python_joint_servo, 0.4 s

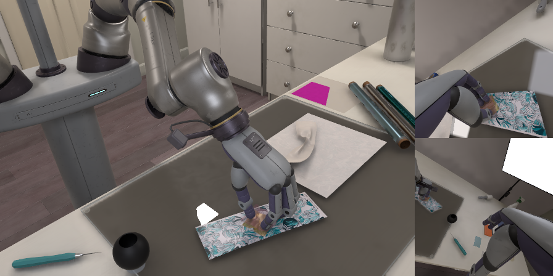R joints -17 21 111 -65 34 69, 565 -186 264, 0 0 -100, 99 -12 0, 106, tips 16 -12 136, 28 115 137, 5 116 138, -18 116 134. L joints -11 76 49 -61 39 67, 781 135 25, -1 -1 -100, -94 -33 2, 16, tips 16 -34 137, 24 -67 138, 6 -66 137, -13 -67 134. Camera 1111 -147 474, -72 43 -55, 55 83 -8
right.servo_j([-0.303, 0.361, 1.933, -1.135, 0.590, 1.209])
right.gripper.move(0.106)
right.move_thumb(0.016, -0.012, 0.136)
right.move_index(0.028, 0.115, 0.137)
right.move_middle(0.005, 0.116, 0.138)
right.move_ring(-0.018, 0.116, 0.134)
left.servo_j([-0.189, 1.322, 0.854, -1.057, 0.681, 1.178])
left.gripper.move(0.016)
left.move_thumb(0.016, -0.034, 0.137)
left.move_index(0.024, -0.067, 0.138)
left.move_middle(0.006, -0.066, 0.137)
left.move_ring(-0.013, -0.067, 0.134)

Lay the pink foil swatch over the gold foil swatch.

left.servo_j([-0.231, 1.189, 0.973, -1.058, 0.743, 1.240])
left.gripper.move(0.028)
left.move_thumb(0.017, -0.030, 0.137)
left.move_index(0.024, -0.074, 0.137)
left.move_middle(0.005, -0.074, 0.137)
left.move_ring(-0.013, -0.073, 0.133)
